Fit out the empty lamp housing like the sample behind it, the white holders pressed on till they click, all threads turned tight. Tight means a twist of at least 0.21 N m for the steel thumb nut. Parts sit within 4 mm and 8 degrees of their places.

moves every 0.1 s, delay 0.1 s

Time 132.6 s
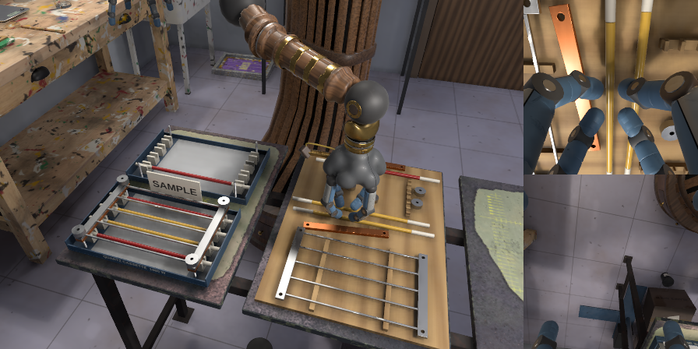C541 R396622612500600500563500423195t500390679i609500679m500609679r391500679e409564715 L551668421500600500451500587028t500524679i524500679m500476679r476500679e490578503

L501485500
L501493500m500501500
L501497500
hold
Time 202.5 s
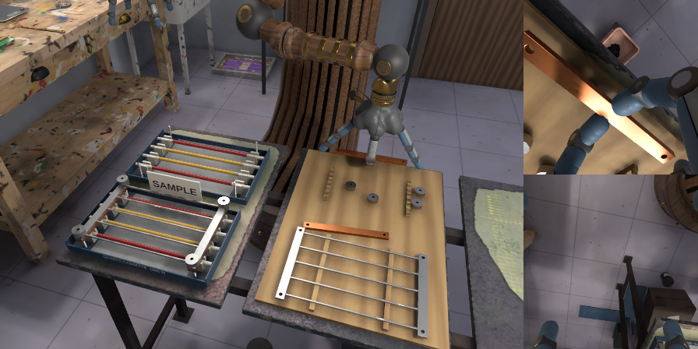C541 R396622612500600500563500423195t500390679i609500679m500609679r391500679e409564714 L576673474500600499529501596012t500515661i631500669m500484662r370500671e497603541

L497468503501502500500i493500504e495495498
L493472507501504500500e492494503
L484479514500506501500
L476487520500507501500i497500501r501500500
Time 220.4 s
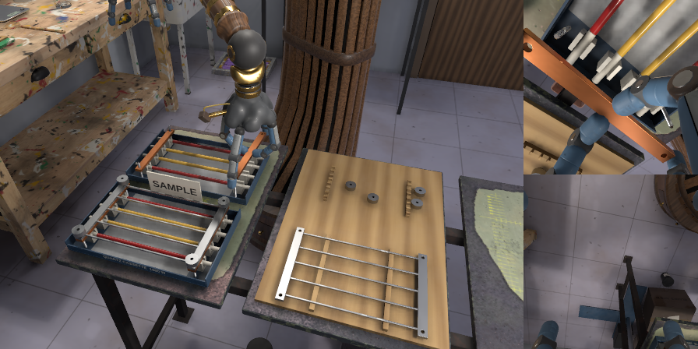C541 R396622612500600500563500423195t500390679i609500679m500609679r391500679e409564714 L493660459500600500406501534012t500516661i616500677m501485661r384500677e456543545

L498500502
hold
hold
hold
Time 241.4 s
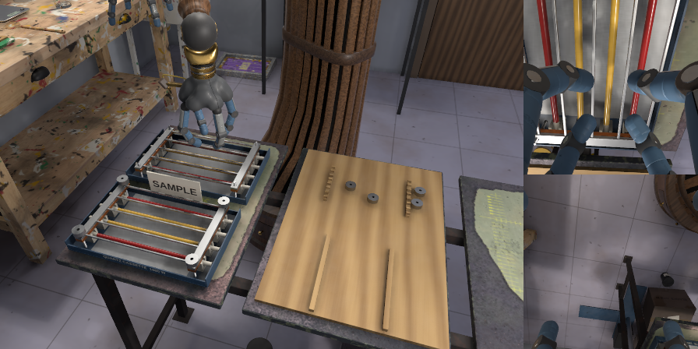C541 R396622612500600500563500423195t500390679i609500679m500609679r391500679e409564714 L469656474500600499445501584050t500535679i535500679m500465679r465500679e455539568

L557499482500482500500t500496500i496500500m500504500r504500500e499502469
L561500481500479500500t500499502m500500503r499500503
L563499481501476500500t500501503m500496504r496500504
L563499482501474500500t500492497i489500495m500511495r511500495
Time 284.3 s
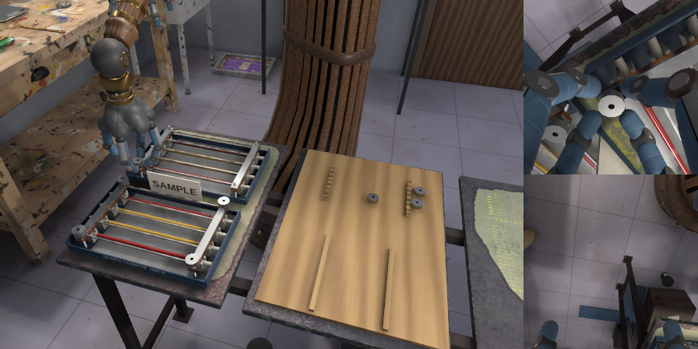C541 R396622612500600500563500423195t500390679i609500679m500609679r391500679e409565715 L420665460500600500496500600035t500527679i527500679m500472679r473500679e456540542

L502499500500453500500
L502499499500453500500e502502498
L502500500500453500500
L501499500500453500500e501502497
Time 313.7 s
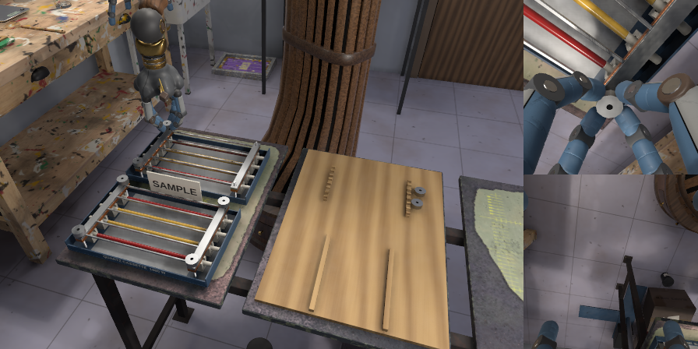C541 R396622612500600500563500423195t500390679i609500679m500609679r391500679e409564714 L431663500500600500457500410021t500520678i522501678m500479678r481500678e455527579

hold
L501498501
L501498501
L500499501
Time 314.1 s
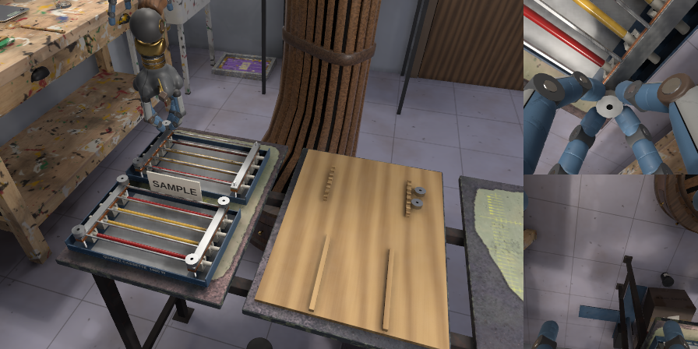C541 R396622612500600500563500423195t500390679i609500679m500609679r391500679e409564714 L431662501500600500457500410021t500520678i522501678m500479678r481500678e455527579

L501500500
L501501500
L502502500
L502502500
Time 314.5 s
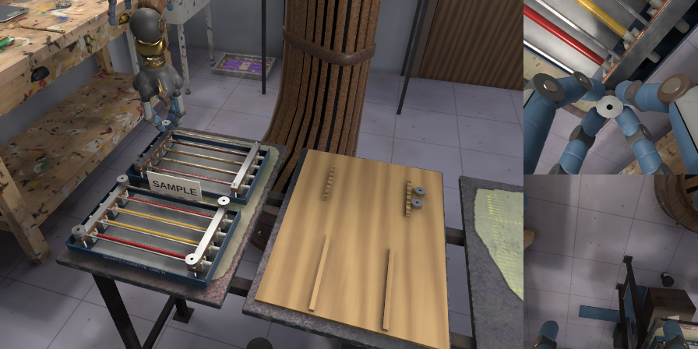C541 R396622612500600500563500423195t500390679i609500679m500609679r391500679e409564714 L431662501500600500457500410021t500520678i522501678m500479678r481500678e455527579

hold
Li479498488m498520489
L503500501
L502500501
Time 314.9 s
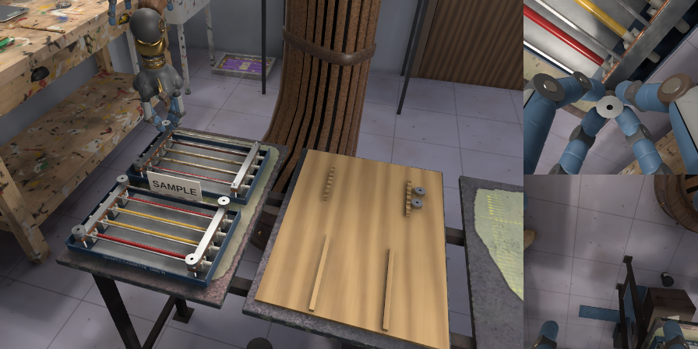C541 R396622612500600500563500423195t500390679i609500679m500609679r391500679e409564714 L431663501500600500457500410021t500520678i522500678m500479678r481500678e455527579

L502500501
L502499502
L501499503
hold
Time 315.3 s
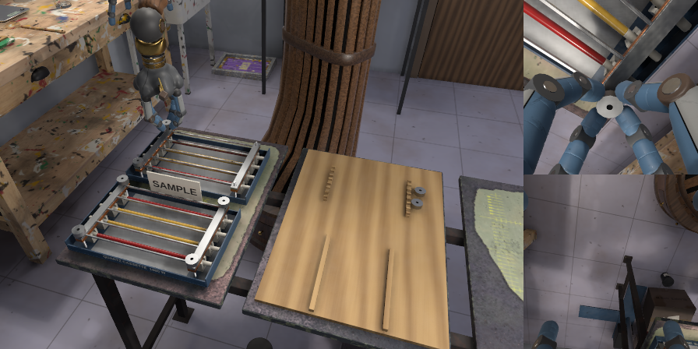C541 R396622612500600500563500423195t500390679i609500679m500609679r391500679e409564714 L431662501500600500457500410021t500520678i522500678m499479678r480501678e455527580

L501498501
L502499500m500520488
L502500500
L502501500
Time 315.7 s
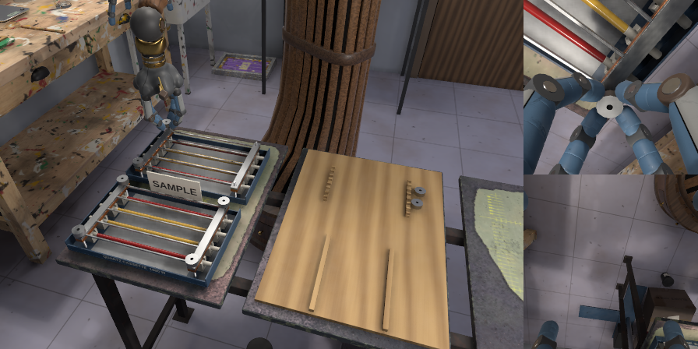C541 R396622612500600500563500423195t500390679i609500679m500609679r391500679e409564714 L431662502500600500457500410021t500520678i522500678m499479678r480501678e455527580

L501501500
L501502500
L502502499
L502501499
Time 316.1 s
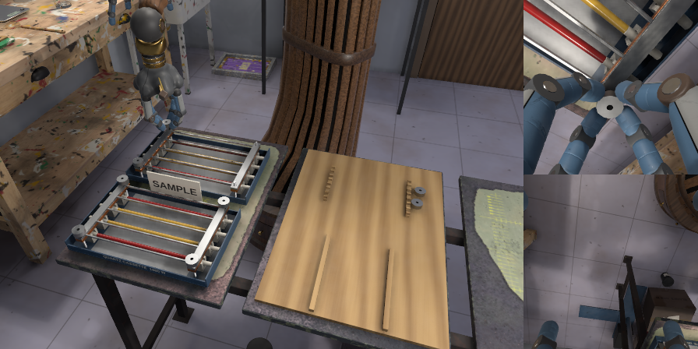C541 R396622612500600500563500423195t500390679i609500679m500609679r391500679e409564714 L431663502500600500457500410021t500520678i522500678m499479678r480501678e455527580

L502500500i480500488m501520489r518499490
L503500501
L503499500
L503498500
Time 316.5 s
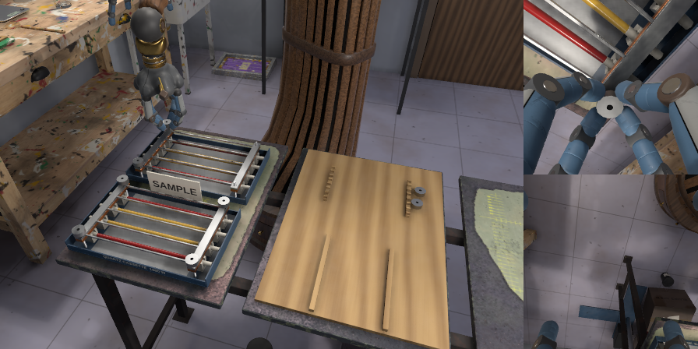C541 R396622612500600500563500423195t500390679i609500679m500609679r391500679e409565714 L431662502500600500457500410021t500520678i522500678m500479678r480500678e455527580

L503499501
L503500501
L502501500
L502502500
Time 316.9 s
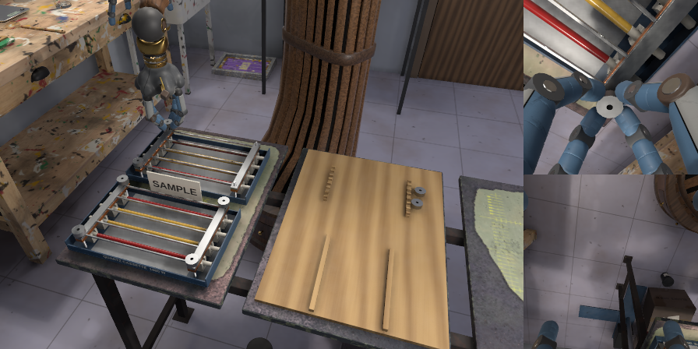C541 R396622612500600500563500423195t500390679i609500679m500609679r391500679e409564714 L432662502500600500457500410021t500520678i522501678m500479678r480500678e455527581

L501502500
hold
L501501499
L502499500
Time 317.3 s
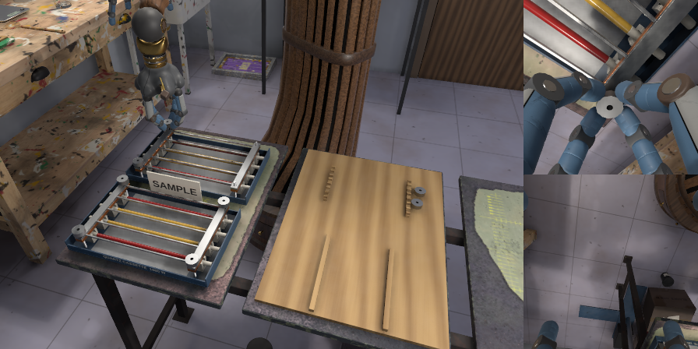C541 R396622612500600500563500423195t500390679i609500679m500609679r391500679e409564714 L432663502500600500457500410021t500520678i522501678m500479678r480500678e455527581

L502500500
L503499499
hold
hold
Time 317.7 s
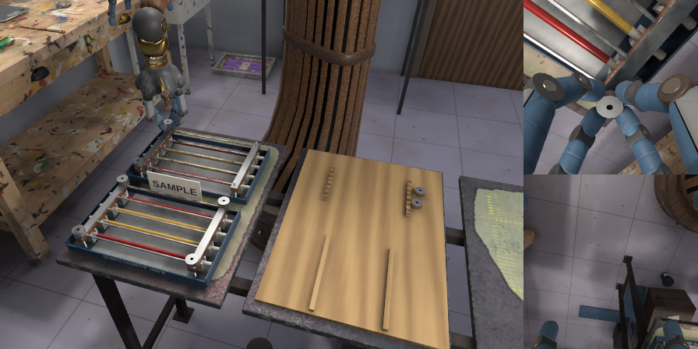C541 R396622612500600500563500423195t500390679i609500679m500609679r391500679e409564714 L432662502500600500457500410021t500520678i522501678m500479678r480500678e455527581

L503498500
L503497499
L502499499i480499489m499520489r518501490
L501501500
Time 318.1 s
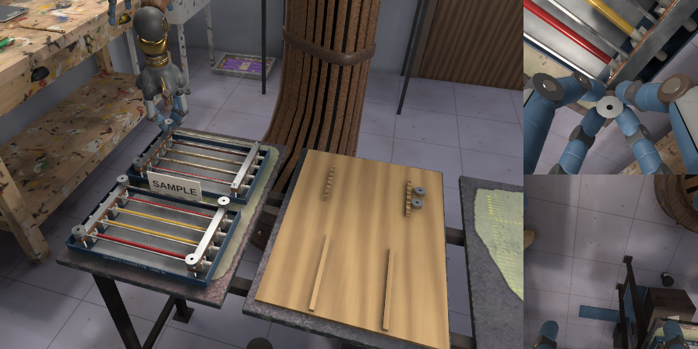C541 R396622612500600500563500423195t500390679i609500679m500609679r391500679e409564714 L433662502500600500457500410021t500520678i522501678m500479678r480500678e455527581

L501502500
hold
L502502500
L501502500
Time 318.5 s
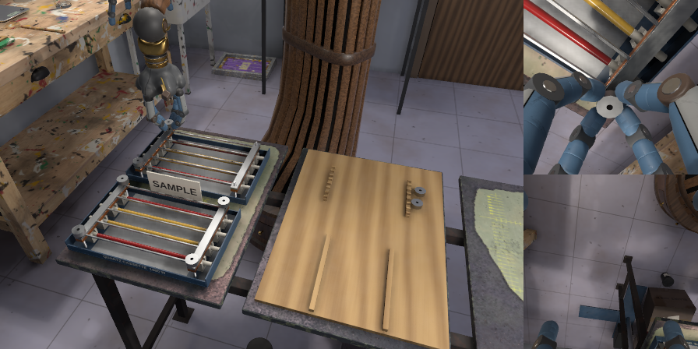C541 R396622612500600500563500423195t500390679i609500679m500609679r391500679e409564714 L432663502500600500457500410021t500520678i522500678m500479678r481500678e455527581

hold
L502501500
L502499499
L502500499
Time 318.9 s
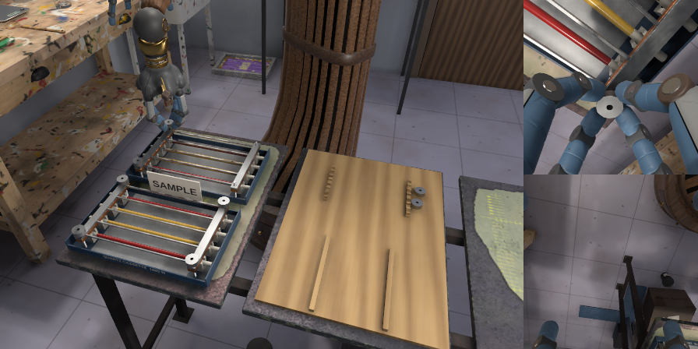C541 R396622612500600500563500423195t500390679i609500679m500609679r391500679e409564714 L433662502500600500457500410021t500520678i522500678m500479678r481500678e455527581

L502499498
L502498498
L502499498
L502501500
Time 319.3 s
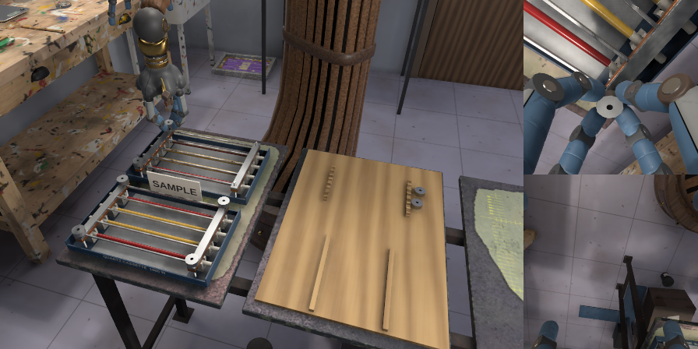C541 R396622612500600500563500423195t500390679i609500679m500609679r391500679e409564714 L433662501500600500457500410021t500520678i522500678m500479678r481500678e455527580

L502501500
hold
L502501500
hold
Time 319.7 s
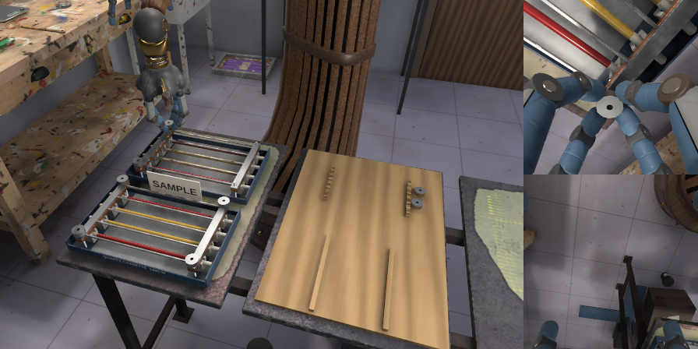C541 R396622612500600500563500423195t500390679i609500679m500609679r391500679e409564714 L433663501500600500457500410021t500520678i522500678m500479678r481501678e455527580

hold
L501496500
L501492500500501500500
L501489501500505500500
L500489502500508500500
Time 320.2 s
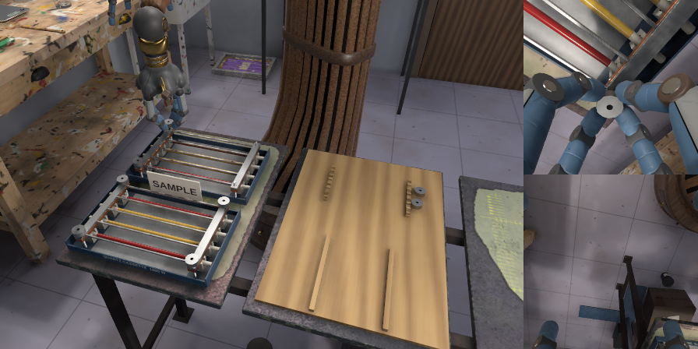C541 R396622612500600500563500423195t500390679i609500679m500609679r391500679e409564714 L433661501500600500456500410021t500520678i522500678m500479678r481501678e455527581

L499493502501510500500
L500498501501509500500
L501500500500505500500
hold
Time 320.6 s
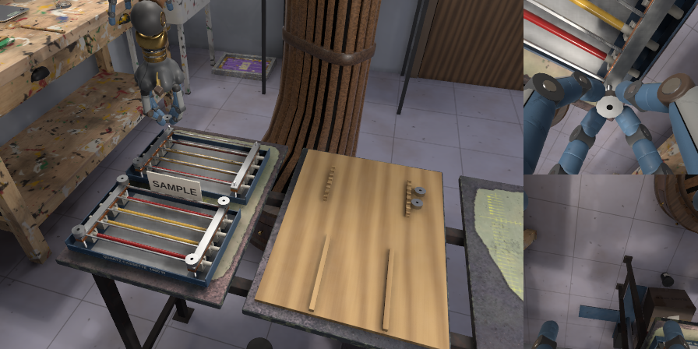C541 R396622612500600500563500423195t500390679i609500679m500609679r391500679e409564714 L432658502500600500445501417021t500520678i522500678m500479678r481501678e455525582

hold
hold
L501499500500498501500
L501499500500495501500
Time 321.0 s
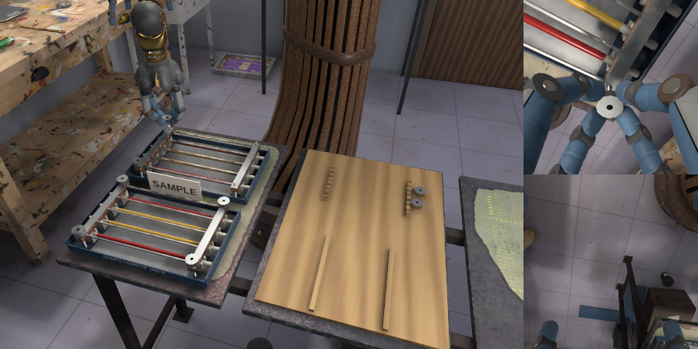C541 R396622612500600500563500423195t500390679i609500679m500609679r391500679e409564714 L432659502500600500444500417021t500520678i522500678m500479678r481501678e455526582

L501500501500494500500
L502500501500494500500
L502501501500494500500
L501502501500494500500e499500496
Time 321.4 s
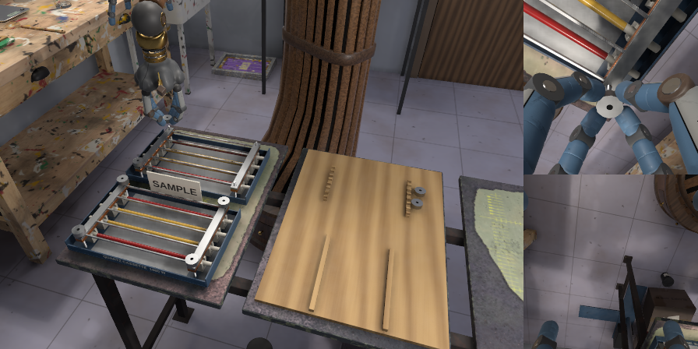C541 R396622612500600500563500423195t500390679i609500679m500609679r391500679e409564714 L432659502500600500452500412021t500520678i522500678m500479678r481501678e455526582

L501505500
L501506499
L502506500
L501504500
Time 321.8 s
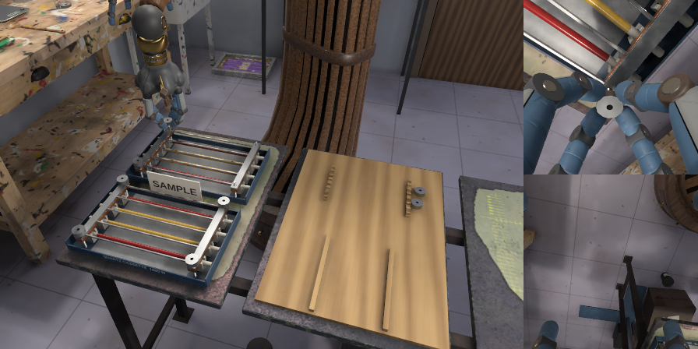C541 R396622612500600500563500423195t500390679i609500679m500609679r391500679e409565714 L432661502500600500455500411021t500520678i522500678m500479678r481501678e455526581

L501503500
L502502500
L502503500t499487493i481499490
L501504500
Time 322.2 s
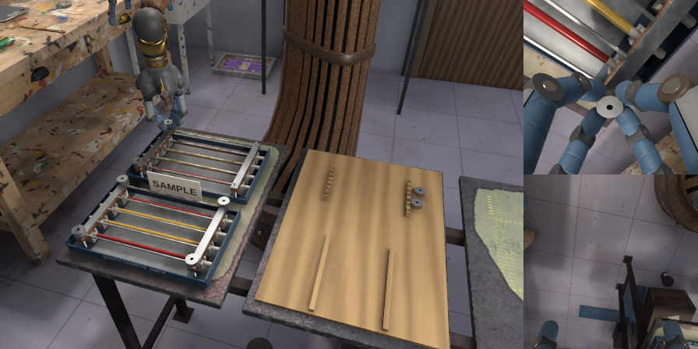C541 R396622612500600500563500423195t500390679i609500679m500609679r391500679e409565714 L432663502500600500455500411021t500520678i522500678m500479678r481501678e455528581

L501503500
L501502500
hold
L501501500
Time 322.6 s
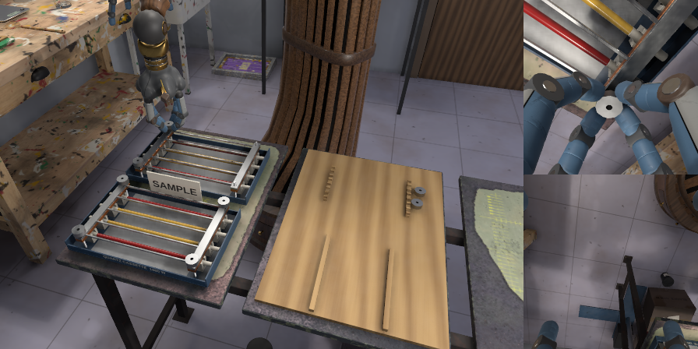C541 R396622612500600500563500423195t500390679i609500679m500609679r391500679e409565714 L432664502500600500455500411021t500520678i522500678m500479678r481501678e455529581

hold
hold
L501501500500513500500
L501501500500527500500t499488493i482499490m500519489r517499491
L501501500501539500500e509529516
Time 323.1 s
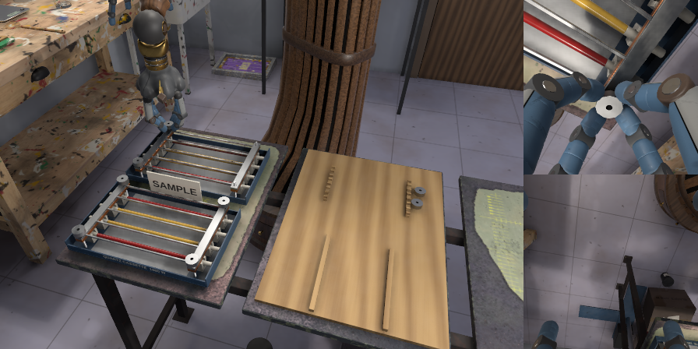C541 R396622612500600500563500423195t500390679i609500679m500609679r391500679e409565714 L432664502500600500444500417021t500520678i522500678m499479678r481501678e455529581

L501501500501546500500t499489494i482500491m500519490r516499492e513541520
L501501500500550501500
L501501500500550501500
L501501500500550500500
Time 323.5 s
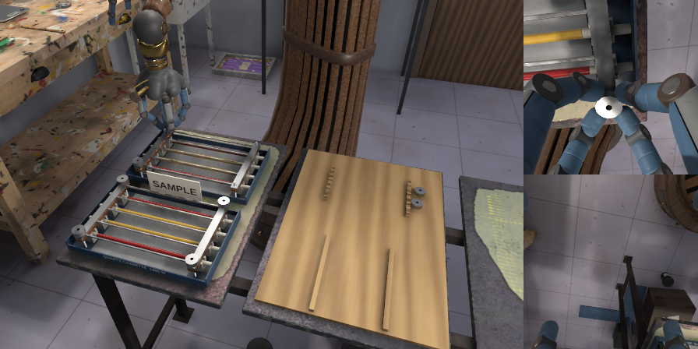C541 R396622612500600500563500423195t500390679i609500679m500609679r391500679e409564714 L432664502500600500404500471022t500520678i522500678m499478678r481500678e459541588

L501502500500550500500e505514503
L501502499501550501500
L500501499501550501500
L500501499500550500500t499490495i484501492m501519490r516499491e506516503
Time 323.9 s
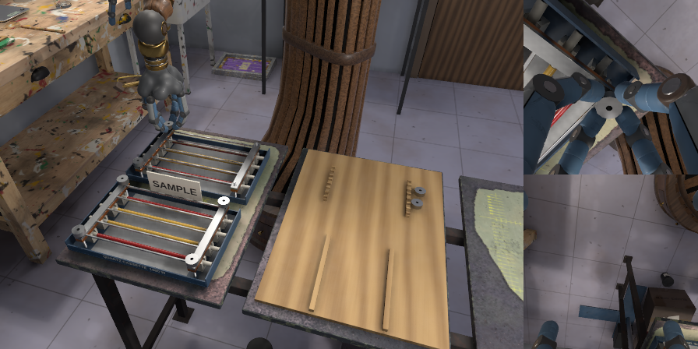C541 R396622612500600500563500423195t500390679i609500679m500609679r391500679e409564714 L432664502500600500410500544022t500520678i521499678m499478678r480500678e462547590

L500502499500550500500
L500502499500550501500
L500501499500550501500e508518503
L500502499500550500500
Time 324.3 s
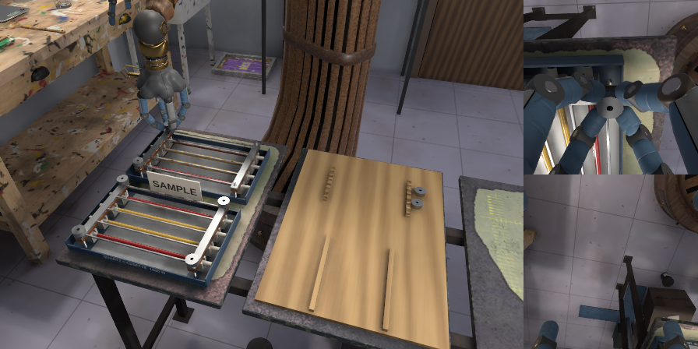C541 R396622612500600500563500423195t500390679i609500679m500609679r391500679e409564714 L432664502501600500464500593022t500520678i521500678m499479678r480501678e465554593

L499502499500550500500
L499501500500550501500e509519501
L499502500501550501500
L499502500501550500500
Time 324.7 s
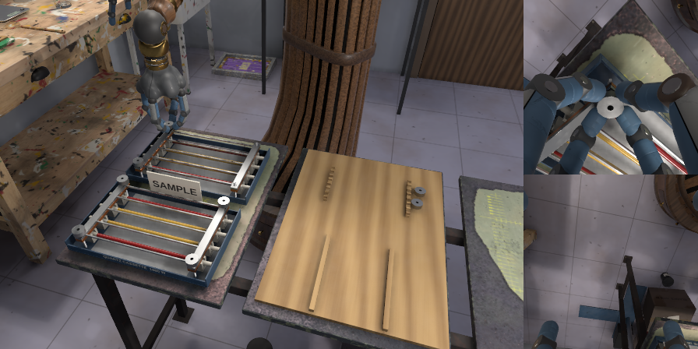C541 R396622612500600500563500423195t500390679i609500679m500609679r391500679e409565714 L433664502501600500537500593022t500520678i521501678m499479678r480501678e469562595

L499502500500550501500e511520500
L499502500500551501500t499489494i485499492m502518490r517497490
L499502500500552501500
L499502501500553501500e514523497
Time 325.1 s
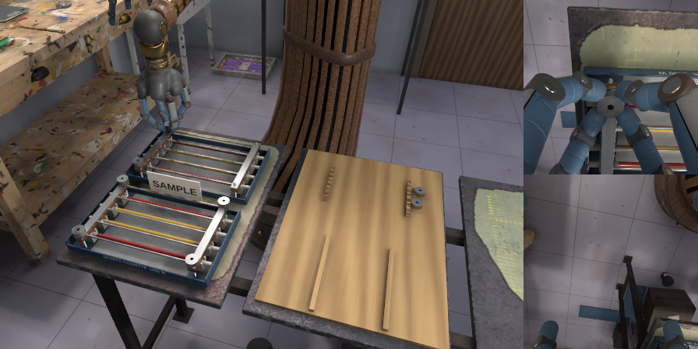C541 R396622612500600500563500423195t500390679i609500679m500609679r391500679e409565714 L432664502501600500591500542022t500521679i521501678m500480678r480501678e474571595

L499502501500553500500
L500502501500552500500e515523494
L500501501501550501500t499492496i489498495m499512494r511499495
L500501501501543501500t500498499i496499499m499504499r503500499
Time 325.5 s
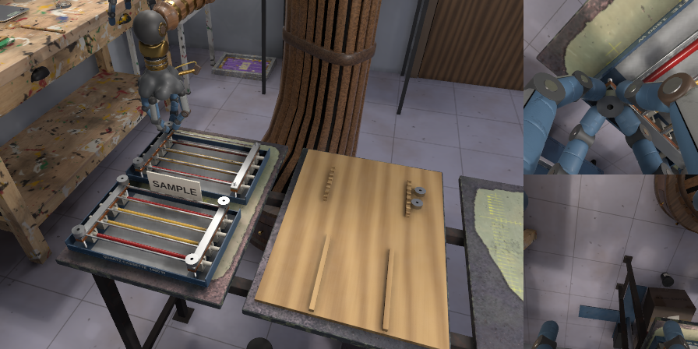C541 R396622612500600500563500423195t500390679i609500679m500609679r391500679e409564714 L432664502501600499594499467021t500521678i522502678m501480678r481500678e481581594

L500501501500533501500t500501500i501500500m500499500r499500500e510515494
L502501501500519501500t500501500m500499500r499500500
L503501500500504500500t500501499i501500499m500498499r498499499
L502500500500487500500t500502500i502500500m500498500r498499500
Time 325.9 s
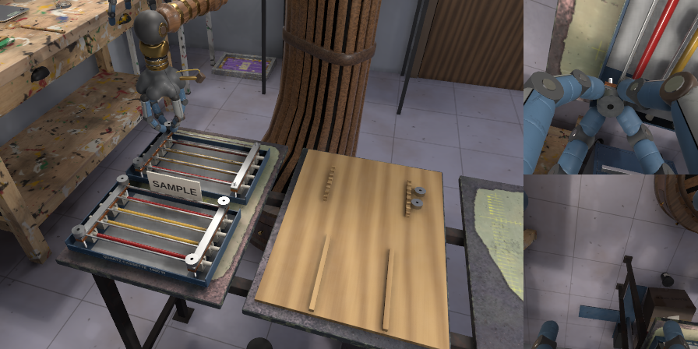C541 R396622612500600500563500423195t500390679i609500679m500609679r391500679e409565714 L432664502500600499574499433026t500523679i524502678m500478678r478501678e486587592

L502500500500473501500t500504500i504500500m500496500r496499500e489486503
L502499500500460501500t500503500i503500500r496500500
L501499500500452500500t500502500i502499500m500497500r496500500e482476504
L501499500500449500500
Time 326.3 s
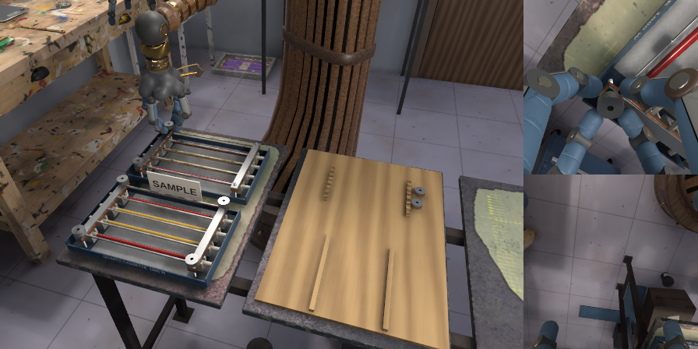C541 R396622612500600500563500423195t500390679i609500679m500609679r391500679e409565714 L433665502500600500599500483033t500527679i527501678m500474678r474500678e480580594

L501499500500448500500m500498501r498500501e483475501
L502499500500448500500
L501499500500449500500t500501500
L501499500500449499500e485477498
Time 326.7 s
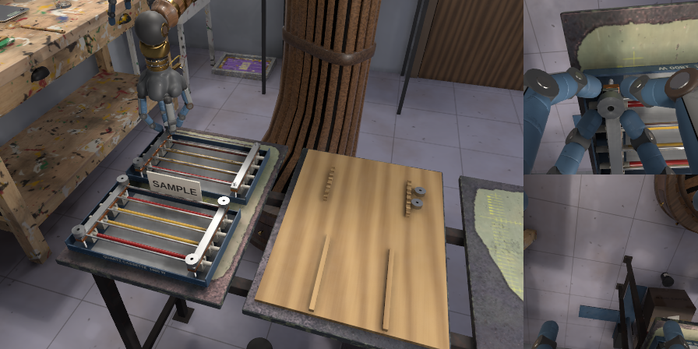C541 R396622612500600500563500423195t500390679i609500679m500609679r391500679e409564714 L433665502500600500587500549035t500527679i527501678m500473679r472500679e475572595

L501499500500450500500
L502499500500451500500
L502499500500451500500e488480495
L501499500500451500500
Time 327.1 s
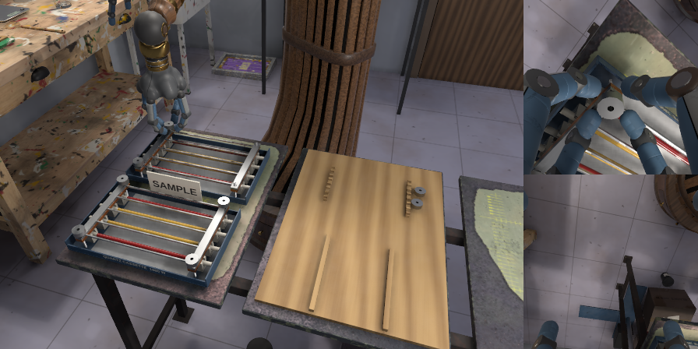C541 R396622612500600500563500423195t500390679i609500679m500609679r391500679e409565714 L433665502500600500529500596036t500528679i527501678m501472679r472500679e470563595

L501499500500451500500
L502499499500451500500e491483494
L501499500500451500500
L501499500500450500500
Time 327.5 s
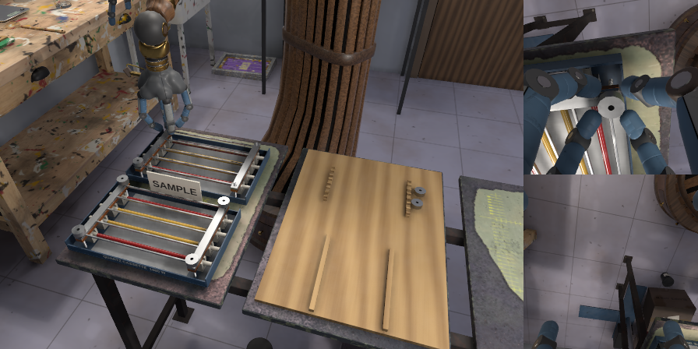C541 R396622612500600500563500423195t500390679i609500679m500609679r391500679e409564714 L433665502500600500456500590036t500528679i527501678m500472679r472500679e465554593

L502499500500450500500e492484494
L501499500500451500500
L501499500500451500500
L501499500500451500500e494486493
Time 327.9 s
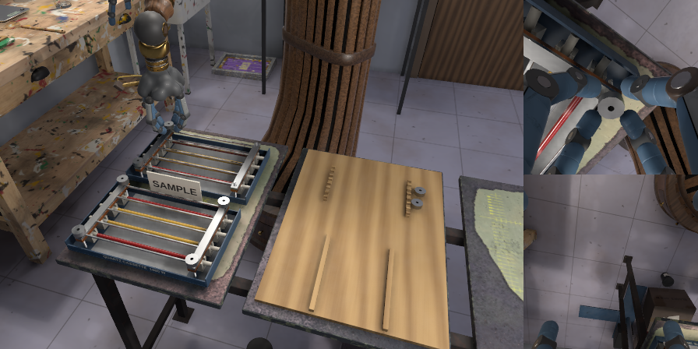C541 R396622612500600500563500423195t500390679i609500679m500609679r391500679e409565714 L432665502500600501407500535036t500528679i527501678m500472679r472500679e462547590

L502499500500451499500
L501499500500451500500
L502500500500451500500e495489493
L501499500500452500500e494486491
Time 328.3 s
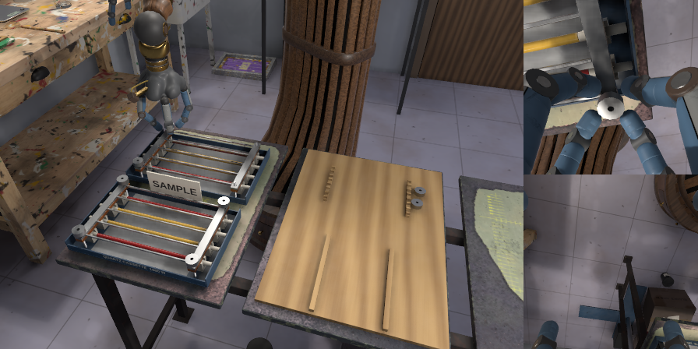C541 R396622612500600500563500423195t500390679i609500679m500609679r391500679e409564714 L433665502500600501407500462036t500528679i527501678m500472679r472500679e460542588

L501499500500454500500t500497500i498499500m500504500r503500500e493483489
L501499500500460500500t500496500i496499500m500505500r505500500
L502499500500469500500t500495501m500506500r505500500e497493494
L502499500500483499500t500496500i496500500m500506499r505500499
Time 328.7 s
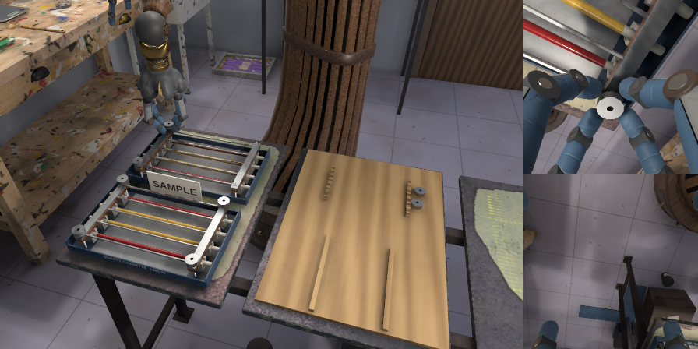C541 R396622612500600500563500423195t500390679i609500679m500609679r391500679e409565714 L432665502499600500449500414029t500525679i525500679m500476679r475500679e457535585

Lt500495500i496500501m500506500r505500500
Lt500494500i496500500m500501500r505500500
Lt500500499i495500500r499500500
Lt500498499i497500499m500505498r503500499
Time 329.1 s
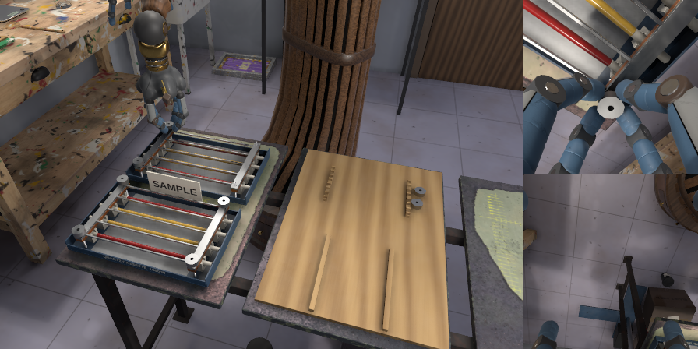C541 R396622612500600500563500423195t500390679i609500679m500609679r391500679e409565714 L433664502500600500457500410023t500521680i522500679m500478680r479500680e457534584

Lt500493496i491500495m500512494r510500495
Lt500489495i487500493m500516492r515500492
hold
L501499500500508501500r513500493
L501499500500521501500
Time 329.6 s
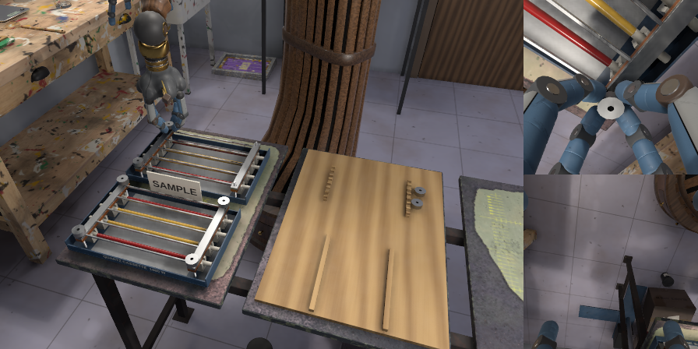C541 R396622612500600500563500423195t500390679i609500679m500609679r391500679e409565714 L433665502500600500456501410021t500520679i520500679m500480679r480500679e457534584

L501499500500534500500e507520510
L501499500500543500500i487501493r514499493
L501499500500548501500t500488493i484501491m500518490r517499491
L501499500500549501500t500487493i483501490m500520489r518499490
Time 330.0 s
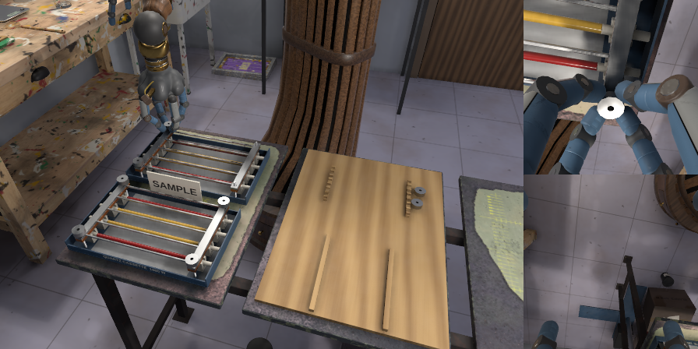C541 R396622612500600500563500423195t500390679i609500679m500609679r391500679e409564714 L433665502500600500416500446021t500520679i520500679m500480679r480500679e459540587

L501499500500549500500
L501499500500549500500r518500490
L502499500500549501500e506515504
L502499500500549501500
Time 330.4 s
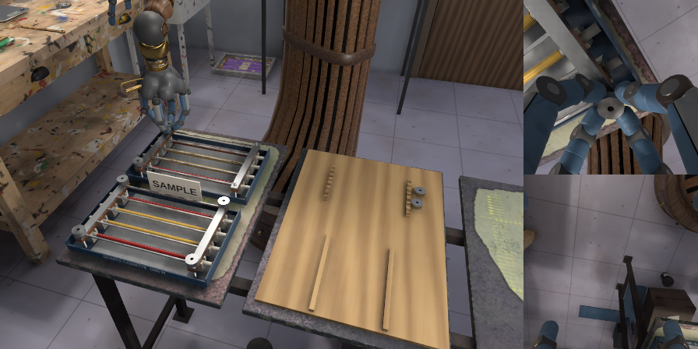C541 R396622612500600500563500423195t500390679i609500679m500609679r391500679e409564714 L432665502501600500402501518020t500520679i520500678m500480679r480500679e462548591

L501499500500549500500e506515502
L501499500500550500500
L501499500501549500500
L502499500500549500500e507516501
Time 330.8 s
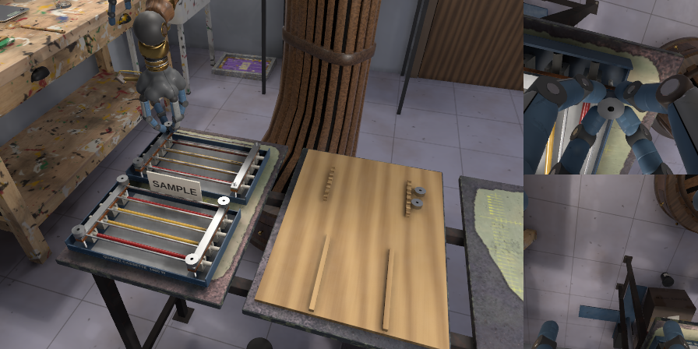C541 R396622612500600500563500423195t500390679i609500679m500609679r391500679e409564714 L432665502501600500440500580020t500520679i520500678m500480679r480500679e465554593

L502499500500549501500
L502499500500549501500
L501499500501550500500m508519489r518498490e510520500
L501499499501550500500m513519489
